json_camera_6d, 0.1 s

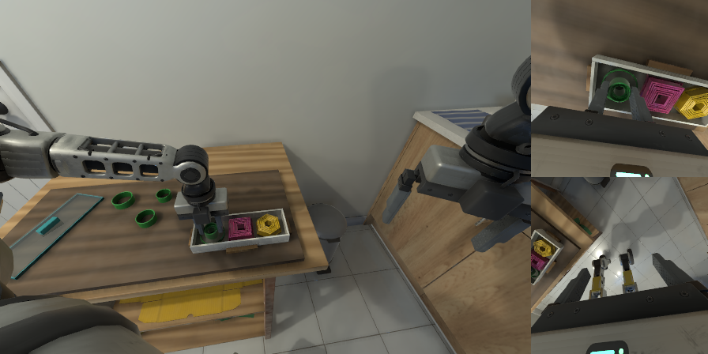R 253 76 296, 0 75 66, 92 26 -30, 110. L -143 134 514, 0 76 65, 99 -9 10, 37. Base. Camera 1291, 0 -75 -66
{"right": {"position": [0.253, 0.076, 0.296], "rotation": [0.400, -0.602, 0.691, 0.917, 0.263, -0.301], "gripper": 0.110}, "left": {"position": [-0.143, 0.134, 0.514], "rotation": [-0.135, -0.649, 0.749, 0.991, -0.086, 0.104], "gripper": 0.037}, "base": [0.000, 0.000, 0.000]}

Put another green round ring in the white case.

{"right": {"position": [0.253, 0.077, 0.296], "rotation": [0.400, -0.602, 0.691, 0.917, 0.262, -0.301], "gripper": 0.110}, "left": {"position": [-0.143, 0.140, 0.518], "rotation": [-0.135, -0.649, 0.748, 0.991, -0.086, 0.104], "gripper": 0.032}, "base": [0.000, 0.000, 0.000]}
